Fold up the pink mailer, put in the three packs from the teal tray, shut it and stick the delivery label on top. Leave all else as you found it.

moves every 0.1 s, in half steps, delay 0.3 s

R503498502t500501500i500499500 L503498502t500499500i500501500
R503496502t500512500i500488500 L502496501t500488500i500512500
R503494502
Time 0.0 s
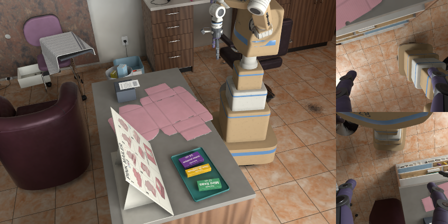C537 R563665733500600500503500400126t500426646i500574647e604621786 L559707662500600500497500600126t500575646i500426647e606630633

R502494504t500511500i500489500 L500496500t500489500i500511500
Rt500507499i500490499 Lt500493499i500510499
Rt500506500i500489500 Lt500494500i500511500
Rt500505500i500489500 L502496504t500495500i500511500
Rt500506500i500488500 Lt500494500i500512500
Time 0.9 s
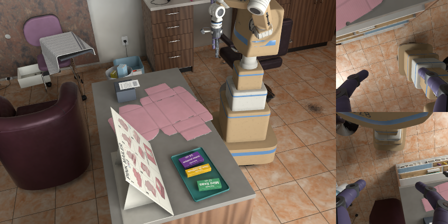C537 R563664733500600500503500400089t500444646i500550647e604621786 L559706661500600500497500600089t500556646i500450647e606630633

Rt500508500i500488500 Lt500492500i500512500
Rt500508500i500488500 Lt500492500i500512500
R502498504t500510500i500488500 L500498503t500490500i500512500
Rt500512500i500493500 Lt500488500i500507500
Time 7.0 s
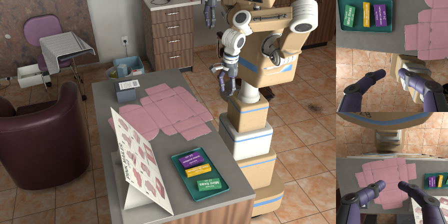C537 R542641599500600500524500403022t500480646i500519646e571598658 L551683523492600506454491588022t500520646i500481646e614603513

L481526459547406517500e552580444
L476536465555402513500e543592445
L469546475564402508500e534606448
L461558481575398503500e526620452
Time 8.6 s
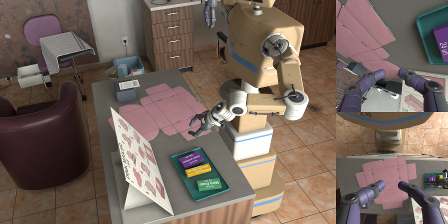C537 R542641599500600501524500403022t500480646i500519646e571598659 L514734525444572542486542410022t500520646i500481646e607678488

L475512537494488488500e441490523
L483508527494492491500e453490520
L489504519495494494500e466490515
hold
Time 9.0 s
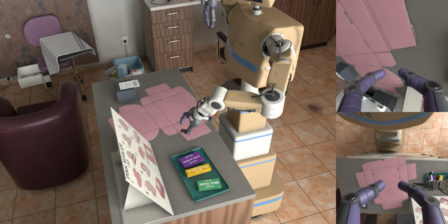C537 R542641599500600501524500403022t500480646i500519646e571598658 L505741538452579538505545411022t500520646i500481646e589678493

hold
L500496503
L500496503
hold
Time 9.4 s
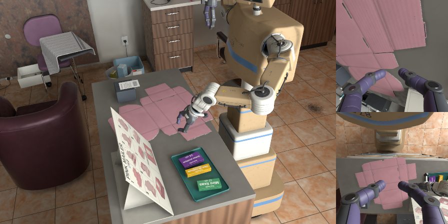C537 R542641599500600501524500403022t500480646i500519646e571598658 L502743542454583533511542410022t500520646i500481646e583676496

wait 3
L502496501
hold
hold
L503496502
R500500503498498499500
R498502496495496496500
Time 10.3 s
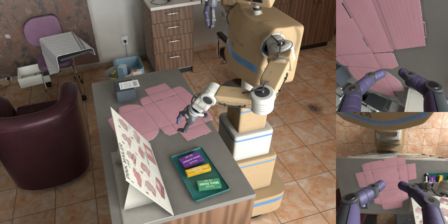C537 R542641599500600501524500403022t500480646i500519646e571598658 L502743542454583533511542410022t500520646i500481646e583676496

R492508487489490492500
R487514478481482489500
R479518467472476484500
R474522458463474483500
R466524452454474481500
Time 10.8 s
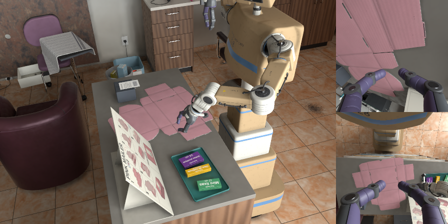C537 R541642597503600497528496404022t500480646i500519646e568598659 L502743542454583533511542410022t500520646i500481646e583676496

R455524449449474482500
R442524450444478486500e401550526
R426528452437486488500e392566532
R407536461436494495500e389580542
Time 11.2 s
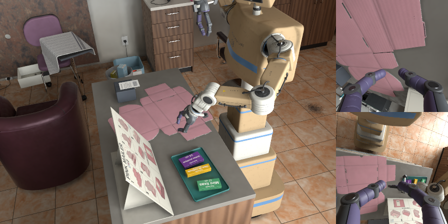C537 R535647587518595475543469415022t500480646i500519646e554601663 L502743542454583533511542410022t500520646i500481646e583676496

R386546475439504502500e393592550
R372558495447514508500e404606556
R359578515455524514500e415620561
R351602539467532518500e430628565
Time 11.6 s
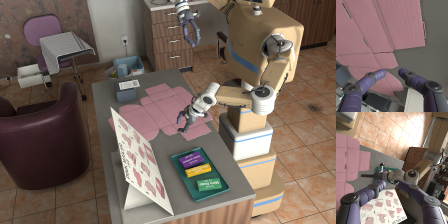C537 R521653575530575441547435441022t500480646i500519646e533613670 L502743542454583533511542410022t500520646i500481646e583676496

R351624564479536522500e446632570
R359644590492538524500e464630573
R375658612507538525500e480624570
R394668630518536523500e494620568
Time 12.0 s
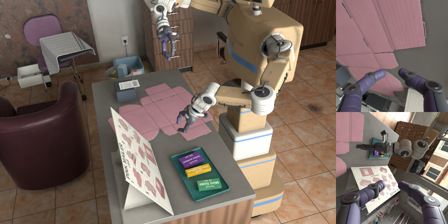C537 R491669576515554417546422458022t500480646i500519646e516636683 L502743542454583533511542410022t500520646i500481646e583676496

R415666641527532520500e508606563
R441656643531526518500e516592559
R461646643535522516500e520578554
R479620626534516511500e521556543
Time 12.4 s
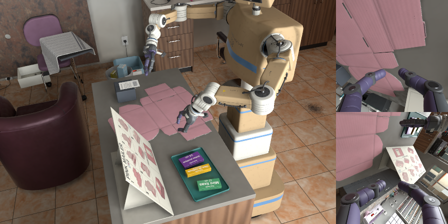C537 R464701597485555418546431445022t500480646i500519646e511662699 L502743542454583533511542410022t500520646i500481646e583676496

R491596610531510508500e519544531
R497574588525508506500e517534525
R502548561518504503500e512522514
R503524532510502500500
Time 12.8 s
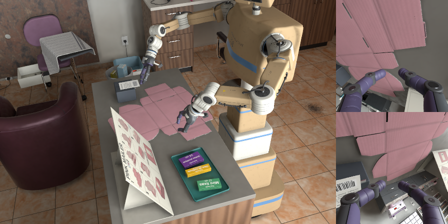C537 R453731626467569436543451424022t500480646i500519646e515679711 L502743542454583533511542410022t500520646i500481646e583676496

R503504512504502501500
hold
hold
hold
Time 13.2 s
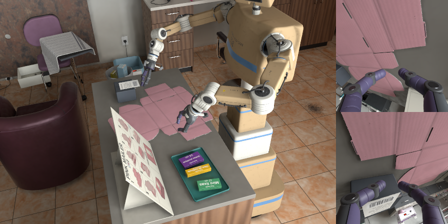C537 R453743640463576447541462417022t500480646i500519646e518684716 L502743542454583533511542410022t500520646i500481646e583676496

hold
hold
R502496497
hold
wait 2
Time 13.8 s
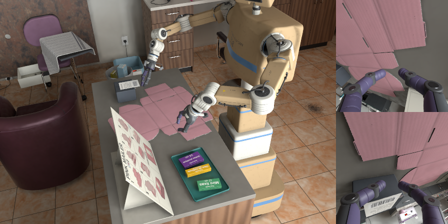C537 R453743640462577448541463417022t500480646i500519646e518684716 L502743542454583533511542410022t500520646i500481646e583676496

R502530494 L501530506
R504560488 L500560507
R504564491 L499564504
R506546499 L504546501
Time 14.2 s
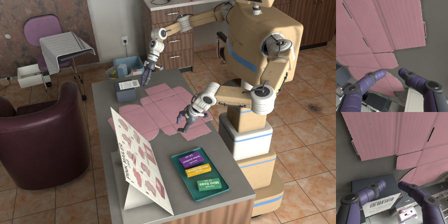C537 R453743640463577448541463417022t500480646i500519646e518684716 L502743542454583533511542410022t500520646i500481646e583676496

R516522505 L516524505
R531508508 L531508508t500501500
R546504512 L542504511
R555504513t500497501 L547504510t500505501
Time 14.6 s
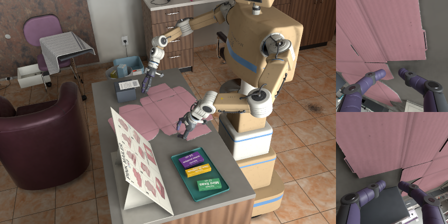C537 R453755638463577448541463417021t500481646i500519646e519689712 L501754542454583533511542410021t500519646i500481646e583682498

R560504517t500496501 L547504510t500506502
R564504518t500496502 L546502509t500507502
R566504522t500495502 L541502508
R569504524 L537504507t500508502
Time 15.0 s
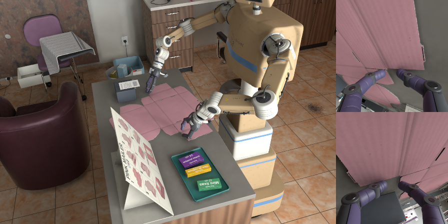C537 R460755640462576448541463416019t500483645i500519646e522691718 L508755544454582533511542410018t500516645i500481646e587682496

R573504526t500494502 L531504508t500508503
R576504529t500493502 L528504509500500497500t500508503
R579504531 L526504509t500509503
R579506531t500493502 L522506511
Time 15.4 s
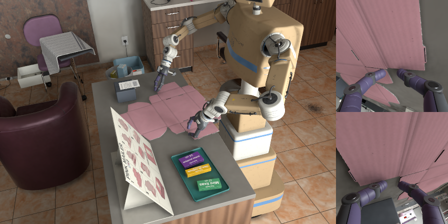C537 R473755643461576448541463417019t500483645i500519646e527693728 L515755545453582533511542410019t500517645i500481646e593682493

R565506526t500493502 L516506509t500509503
R549506519 L512506507
R527506510t500493502 Lt500509503
Rt500493502
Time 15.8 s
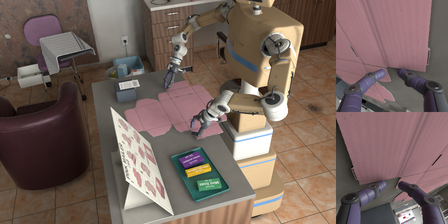C537 R488755649461576448541463417020t500482646i500519646e535693738 L519755547454583532511541410020t500518645i500481646e595682493

hold
Rt500492502
hold
Lt500509503
R506502505t500485502i500506500 L508504503t500516502i500494500
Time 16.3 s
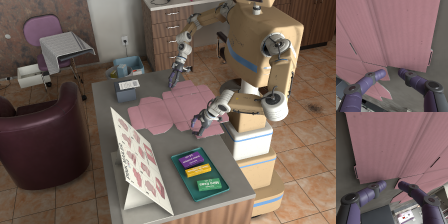C537 R493755651462576447541463417021t500481646i500519646e537692741 L520754548454583532511541410021t500519646i500481646e595682493

R504486505t500471500i500518500e488486499 L504486501t500530500i500482500
R502468501501498498500t500462499i500524500 L500468500503500500500t500539499i500476500
R516470485502486504500t500464497 L489464494514504505500t500538496
R538482466500474510500t500490499i500511500 L480468490523510512500t500521496
R549490457500468513500t500508501 L480472487527514517500t500495500
R551492458500466513500t500514502 L480472487529514519500t500484502e522498494
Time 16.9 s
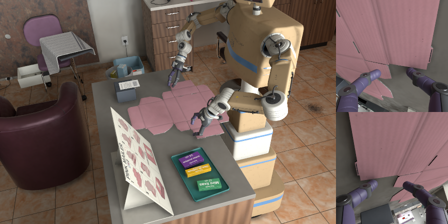C537 R494752651463576448542463417058t500457646i500532647e536690741 L520752548454583533511542410058t500542647i500468647e595681492

R550494460500466513500t500510501 L478474489529514519500t500484502e511500498
R550496460499466514500t500505500 L477476491529514519500t500491501e500510503
R550496460499466514500 L475482497529514519500e492518507
R550494460500466513500 L475488504531512518500e480526513
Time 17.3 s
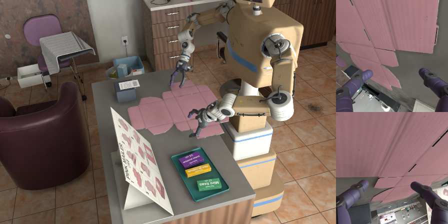C537 R502750643468574441561468427074t500452646i500542647e535691740 L515746546450570551499558418080t500553645i500457646e600680490

R548492459500468513500 L474492508530512517500
R549494457500466513500 L473494510529514519500
R550496460500466513500 L473496510529514519500
R550494460500466513500 L473494510527512517500
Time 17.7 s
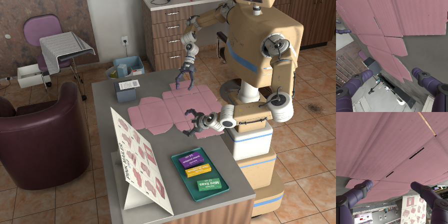C537 R513749634476572434580475445070t500456646i500542647e534694736 L510742545448551568483572433071t500544646i500457646e599683492

R549494461500468513500 L485494506517506510500
R550492460500466513500 L496496505
R550492460500466513500
R548496459500468513500
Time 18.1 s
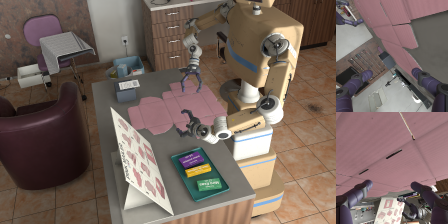C537 R523748625486570430592484465070t500456646i500542647e532697730 L503740547450529582468581451071t500544646i500457646e591690497

R542512464500474510500
R533528469500478507500
R520538480499488504500
R509540492500496503500
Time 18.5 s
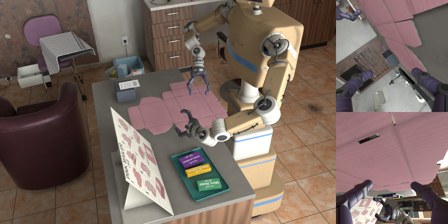C537 R533747616496570428599494489070t500456646i500542647e529700722 L503740548451526583466582454071t500544646i500457646e590691498

R504532498
R502520501
R502514504
hold
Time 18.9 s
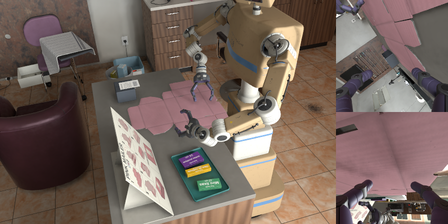C537 R538755611501570428600497499070t500456646i500542647e531705717 L503740548451526583466582454071t500544646i500457646e590691498

hold
hold
Rt500499501
R504512505499498504500
